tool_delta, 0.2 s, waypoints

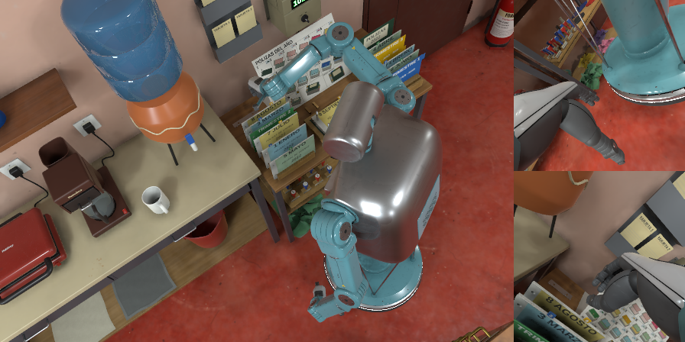R -223 1314 1057, -11 98 16, -53 -19 83, 18, tips 16 29 125, 21 64 127, 4 61 126. L -44 1921 384, 1 99 -14, 7 -14 -99, 96, tips 15 12 123, 21 -106 124, 4 -106 125. Base. Camera 2327, -15 87 48, 99 17 0

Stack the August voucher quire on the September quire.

R500495512496500500489t499506500i500493499m500496500 L500500500t500500500 B500500500
